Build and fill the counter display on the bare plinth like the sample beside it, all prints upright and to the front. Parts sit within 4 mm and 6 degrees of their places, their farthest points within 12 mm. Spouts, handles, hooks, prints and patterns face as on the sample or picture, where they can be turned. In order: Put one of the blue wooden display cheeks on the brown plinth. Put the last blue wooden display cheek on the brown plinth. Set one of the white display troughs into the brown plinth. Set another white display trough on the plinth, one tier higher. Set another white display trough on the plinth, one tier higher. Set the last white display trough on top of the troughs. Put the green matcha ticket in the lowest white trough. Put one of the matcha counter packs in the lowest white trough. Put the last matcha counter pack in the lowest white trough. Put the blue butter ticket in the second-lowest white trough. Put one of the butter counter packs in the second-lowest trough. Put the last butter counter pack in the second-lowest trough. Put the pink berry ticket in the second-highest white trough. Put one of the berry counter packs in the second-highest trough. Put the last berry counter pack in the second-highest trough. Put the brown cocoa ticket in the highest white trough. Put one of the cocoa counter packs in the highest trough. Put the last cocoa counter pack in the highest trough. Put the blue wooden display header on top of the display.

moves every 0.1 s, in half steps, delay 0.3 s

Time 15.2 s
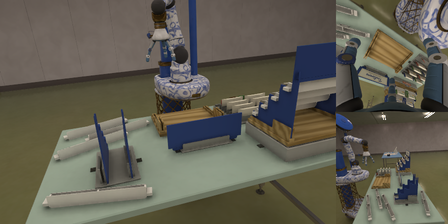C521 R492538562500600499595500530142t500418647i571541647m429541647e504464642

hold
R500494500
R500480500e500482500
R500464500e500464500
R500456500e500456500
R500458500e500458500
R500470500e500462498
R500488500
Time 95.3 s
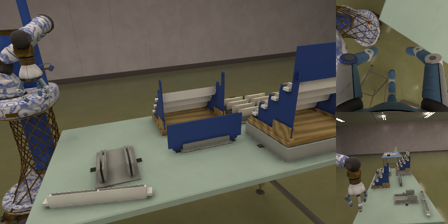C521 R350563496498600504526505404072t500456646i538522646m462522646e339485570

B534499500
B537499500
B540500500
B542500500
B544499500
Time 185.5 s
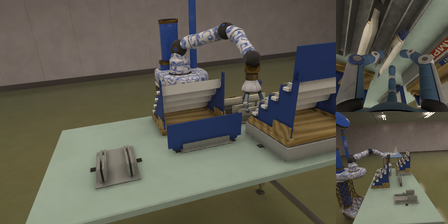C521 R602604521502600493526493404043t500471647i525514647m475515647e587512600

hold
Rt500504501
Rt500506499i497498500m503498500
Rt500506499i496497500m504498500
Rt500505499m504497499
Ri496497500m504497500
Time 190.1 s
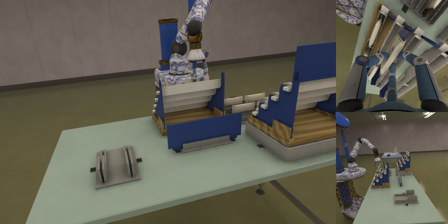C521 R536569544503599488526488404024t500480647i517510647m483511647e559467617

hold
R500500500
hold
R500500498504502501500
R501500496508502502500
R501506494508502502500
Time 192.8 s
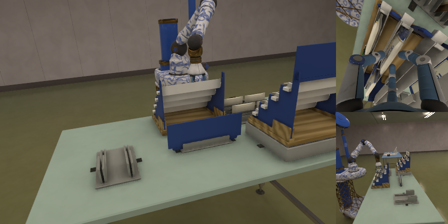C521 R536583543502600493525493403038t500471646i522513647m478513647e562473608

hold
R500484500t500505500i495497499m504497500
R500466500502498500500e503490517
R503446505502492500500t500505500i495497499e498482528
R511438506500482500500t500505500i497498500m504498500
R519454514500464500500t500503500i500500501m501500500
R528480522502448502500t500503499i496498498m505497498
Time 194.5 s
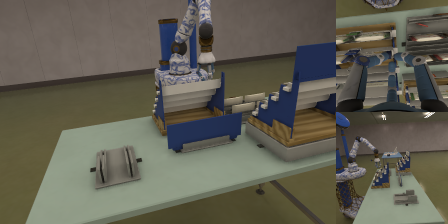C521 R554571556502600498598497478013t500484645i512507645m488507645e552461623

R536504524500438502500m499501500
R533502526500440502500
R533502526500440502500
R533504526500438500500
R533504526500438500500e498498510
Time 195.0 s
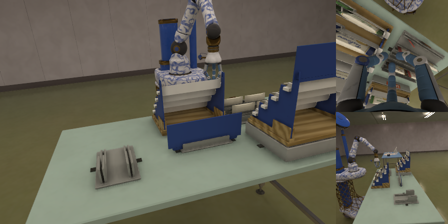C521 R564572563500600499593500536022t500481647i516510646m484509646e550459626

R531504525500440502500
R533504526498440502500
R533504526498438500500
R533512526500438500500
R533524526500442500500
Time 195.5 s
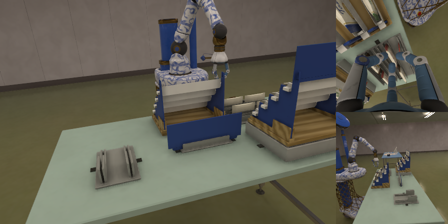C521 R573573570499600498558502582022t500481647i516510646m484509646e549458629

R528550522498450500500
R521572517498460500500e545524479
R512580509500474500500e551532472
R505576505
R500558502500498500500
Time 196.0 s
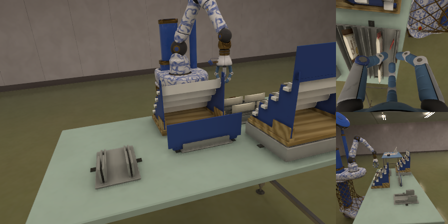C521 R581584577500600496510504599022t500481647i516510646m484510646e554461626

R500538500
R500518500498500498500
hold
R500500500
hold
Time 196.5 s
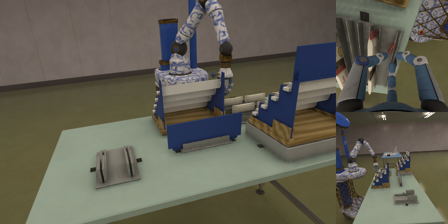C521 R582598577500600496505504600022t500481647i516510646m484510646e562468620

R500502500
R500510498
R502522498498502500500
R502534498e510516472
R500540498e506520460
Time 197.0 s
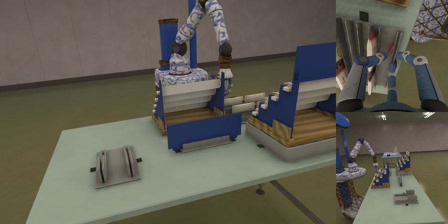C521 R582599577500600496505504600022t500481647i516510646m484510646e562468619

R499534494
R499526494
R500514498
hold
hold
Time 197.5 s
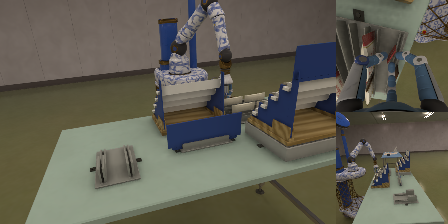C521 R582609576500600495506505600022t500481647i516510646m484510646e565473611

Rt500503501i498498500m503498500
Rt500505499
Rt500505499i497498500
Rt500507498
Rt500506499
Rt500506499
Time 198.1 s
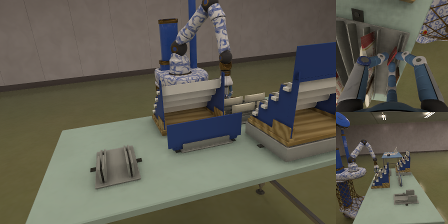C521 R582609576500600495506505600016t500485646i514508646m486508646e565473611

Rt500506498
Rt500506498
Rt500506498i500499500
Ri500498500m500498500
Rt500505498i501497500m500497500
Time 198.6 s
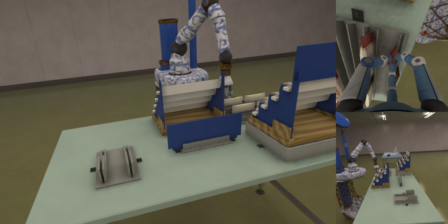C521 R582609576500600495506505600011t500492645i513509647m487509647e565473611

Ri500495499m500495500
R498496500m501494500
R498484500
R500466500
R500442500
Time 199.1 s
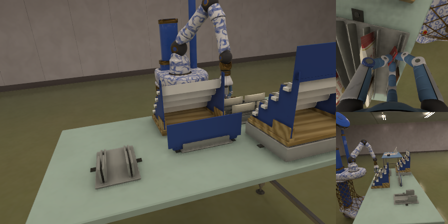C521 R582609576500600495506505600010t500492646i514508647m486508647e565473611

R500422500
R498412498500502500500
R497410495500504500500
R490410492502514500500
R479412485502528500500
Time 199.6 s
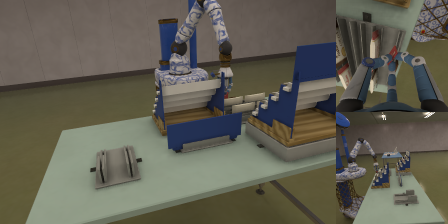C521 R582592576501600495507505600010t500492646i514508647m487508648e556464621

R466426476502544500500
R456444468502558500500
R450468465502564500500
R449482462502566500500e499500496
R449488462502566500500e506504493
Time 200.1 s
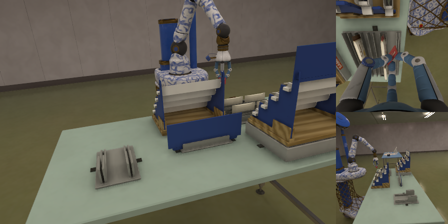C521 R575570571500600496538503592010t500492646i514508647m487508648e543456628

R450492465502566500500
R448492464502566498500
R450490467500564498500
R450490465500564500500
R450490465500564498500
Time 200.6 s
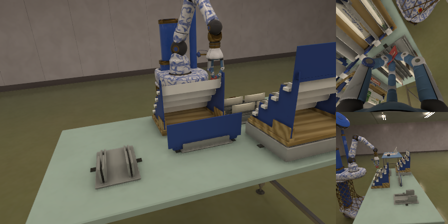C521 R562567562500600499582501557010t500492646i514508647m487508648e542457626

R450492465500566498500
R450492467500566498500e512508484
R452490465498564500500e514510483
R452490465498564500500e512510480
R450490467498564498500e511510478
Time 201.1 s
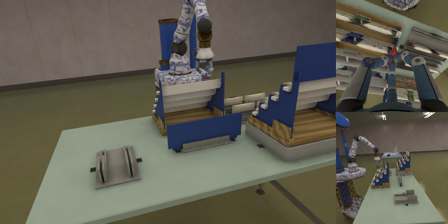C521 R547564552502600499600498492010t500492646i514508647m487508648e543458621

R450492467498566498500
R450492465498566500500
R452492465496564499500
R452490465496564499500
R452494467498564500500
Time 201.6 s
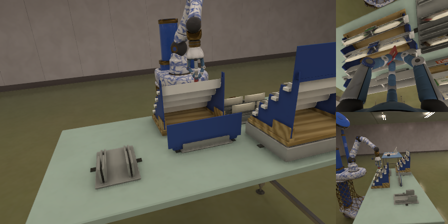C521 R533562542502600497576496435010t500492646i514508647m487508648e546461614

R457514470498556500500e517528461
R464534476498546500500e517530459
R479542485498526500500e511524468
R493536496498508500500e506516481
R500520500498502500500
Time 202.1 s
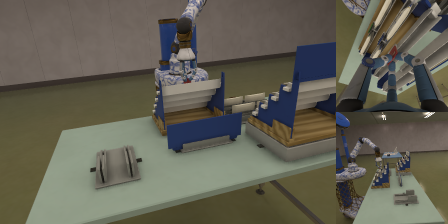C521 R521564533501600494530494405010t500492646i514508647m487508648e550468605

hold
hold
hold
R500502498496498499500
R501504496492498500500
R501504494488498499500
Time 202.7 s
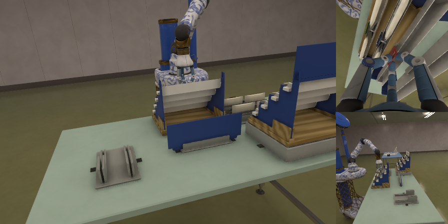C521 R520569533501600493526493404010t500492646i514508647m487508648e551470602

R502506492486498499500
R499508494490498500500
R500510498494498501500
R500510498500500502500
R500510498504500501500
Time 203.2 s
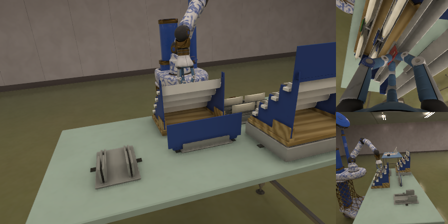C521 R520571531502599484528484405010t500492646i514508647m487508648e549468604

R500510498506500501500
R500508498508500502500
R500506498
hold
hold
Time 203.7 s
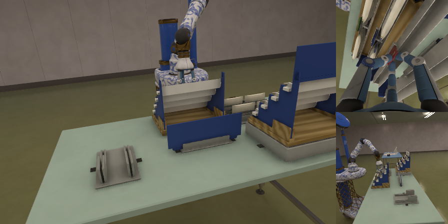C521 R521574530501599486528487405010t500492646i514508647m487508648e551470601

hold
Rt500497500i503501500m497501500
hold
Rt500497500
Rt500497500i503502500m497502500
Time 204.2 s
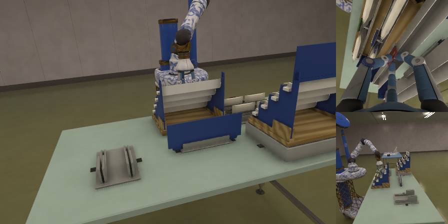C521 R520574530500599488528488405011t500491646i514508647m487508648e551471601

Rt500496500i503502500m497502500
Ri503502500
Rm498502500
Rt500499501m498502500
hold
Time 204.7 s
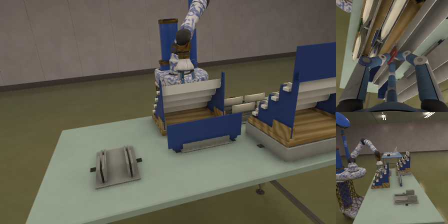C521 R521574530500599488528488405022t500485646i519511647m482510648e551471601

hold
R500484500t500492500i501501500m499500499
R502468500t500486500i506503500m494503499
R509450504m494503499
R522442511i505503500
R550458525e517482547
R574484534502500500500
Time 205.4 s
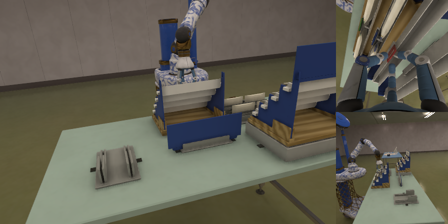C521 R521570530500599487528488405034t500475647i522513647m478513647e550468605

R588506539504502501500
R587520541
R587524541502500498500
R587526541502500498500e532506533
R587526541502500498500e536510532
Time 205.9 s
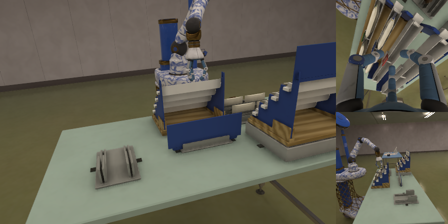C521 R538564538500599489528489404043t500471647i525515647m475515647e556465617

R589524542502500498500e534510532
R587524541502500498500e530512531
R587526541502502498500e531516529
R589526542e531518527
R586528539502500498500e534520524
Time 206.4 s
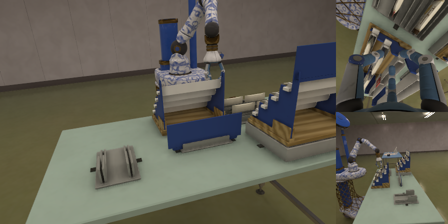C521 R563571550501600490527491404043t500471647i525515647m475515647e565467627

R576540535503500497500e535526516
R565554530
R542564521
R524568511
R509556504
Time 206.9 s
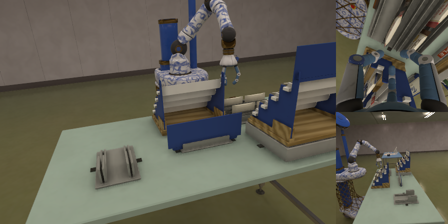C521 R586580561501600492526492404043t500471647i525515647m475515647e575474633

R502536500
R498518500
R498506500
R500500500502500500500
hold
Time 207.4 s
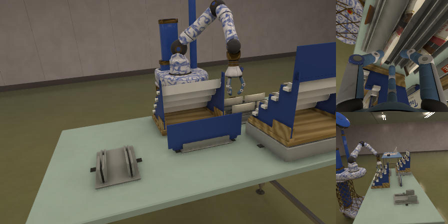C521 R591595563502600493526492404043t500471647i525515647m475515647e580480629

hold
R498508500
R498518500498500498500
R500528498
R498532498
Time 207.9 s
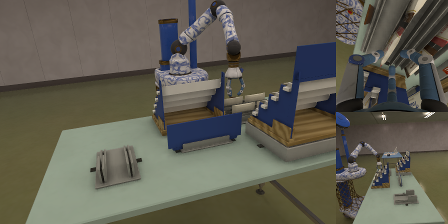C521 R591595563502600493526493404043t500471647i525515647m475515647e580480628

R500530500e514518491
R498522500
R500512502
hold
hold
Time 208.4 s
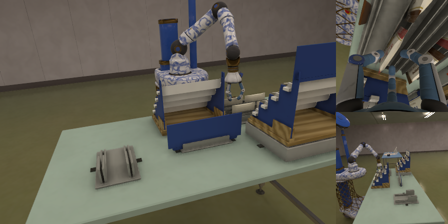C521 R591603563503600493526492404043t500471647i525515647m475515647e583484625

R500498500
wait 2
Rt500504501i497498501m503498501
hold
Rt500505501
Rt500506499i496498500m503498500
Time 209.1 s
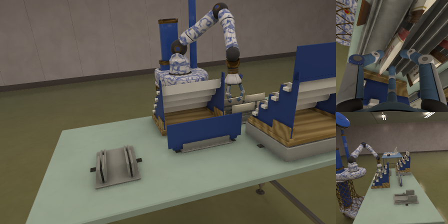C521 R591604563503600493526492404043t500471647i525515647m475515647e583484625

Rt500506499i496498500m504498500
Ri496497500m504498500
Ri496497499m504498499
Rt500503499i495497498m505497499
Rt500505499i494496498m505496499
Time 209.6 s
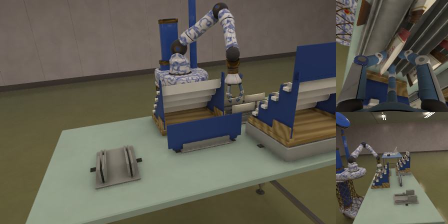C521 R591604563503600493526492404030t500479647i520512648m479512648e583484625

Rt500507498
Rt500508497m505496498
Rt500508496m506495497
R500498500t500509495m505494497
R500484500
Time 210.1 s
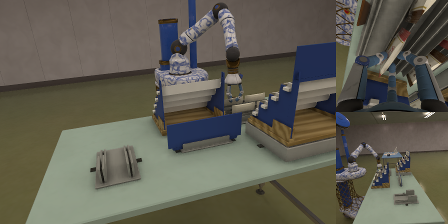C521 R591604563503600493526492404025t500480647i518511648m482511648e583484625

R500468500
R500446500
R500428498
R500420500
R498416500e474468533
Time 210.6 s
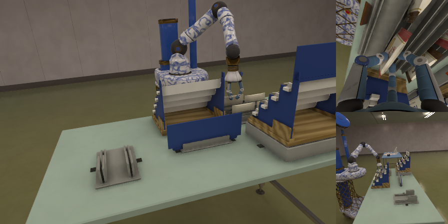C521 R591597563503600493526492404024t500481646i517512648m483511648e580480628

R491414496
R482414490
R467420483
R450428475
R433442467e465478492
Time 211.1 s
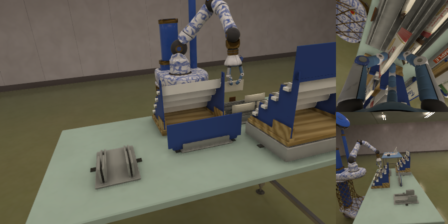C521 R589574562503600492526492404024t500481646i517512648m483511648e571470635

R420458462e469484483
R413472459e471486473
R407482456
R405486455
R407488456498500502500
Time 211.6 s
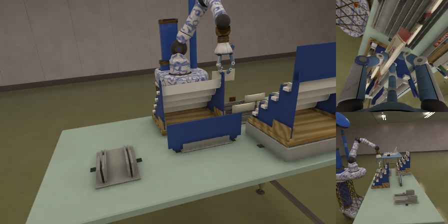C521 R570559553503600493526492404024t500481646i517512648m482511648e561464632

R407488456e482500459
R405486455e483504455
R405486455e479506453
R405488455e478510450
R407488456e476512448
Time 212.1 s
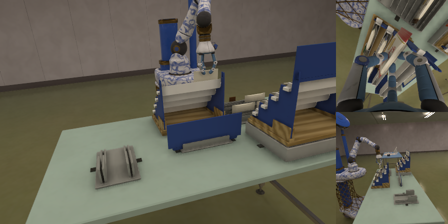C521 R544556540503600492526492404024t500481646i517512648m483511648e554463620

R407486456e475514446
R407486456e473516445
R409492458e469520444
R424514463e473524447
R442534473e481524455
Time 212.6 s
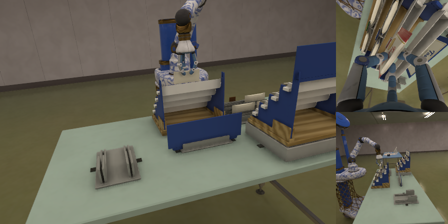C521 R517552528502600492526492404024t500481646i517512648m483511648e547466605

R468540485e492518470
R489534496e499510485
R500520500e503504497
R500506500498500500500e502500502
hold
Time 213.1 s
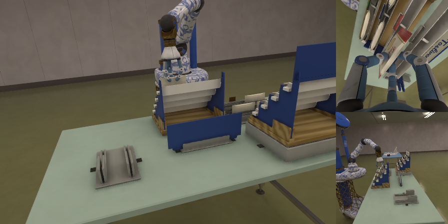C521 R504560522502600492526492404024t500481646i517512648m482511648e542472594

hold
R500498498496498499500
R501500494494496499500
R501508494495496497500
R500514498
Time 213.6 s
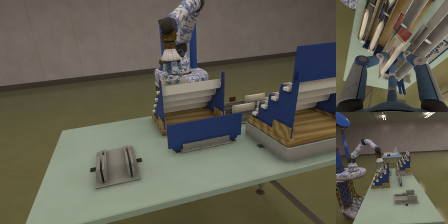C521 R504560521503599490527490404024t500481646i517512648m482511648e542472594

R500518500498500500500
R500522500
R500526500
R500526500
R500522500
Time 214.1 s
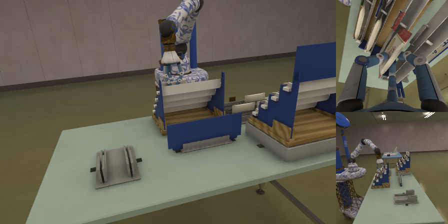C521 R505564521504599487528487405024t500481646i517512648m482511648e542472593

R500516500
R500508500
hold
hold
Rt500496499i503502500m497502500
